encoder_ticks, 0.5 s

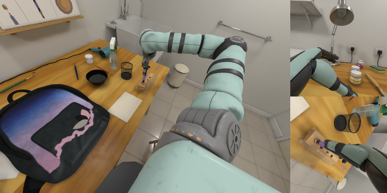R joints -39 104 43 111 102 -101 52, 364 -555 171, -52 -45 -73, 85 -23 -47, 3, tips 68 53 76, 19 68 88, 4 70 94. L joints -48 52 24 124 46 16 58, 341 449 119, 74 -52 -43, -67 -62 -41, 81, tips 13 10 103, 18 -89 104, 3 -89 105. Torso joints 171. Base. Head -55 43. Camera 150 -68 533, 26 -60 -76, -80 -57 18
1609,3230,2538,3306,3207,904,2638,3,68,53,76,19,68,88,4,70,94,1506,2640,2326,3464,2575,2230,2704,81,13,10,103,18,-89,104,3,-89,105,171,0,0,2048,1422,2536

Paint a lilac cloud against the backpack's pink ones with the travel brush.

1629,3240,2508,3351,3085,923,2253,4,70,53,76,19,68,89,4,70,93,1506,2640,2326,3464,2575,2230,2704,81,13,10,103,18,-89,104,3,-89,105,171,0,0,2048,1423,2536
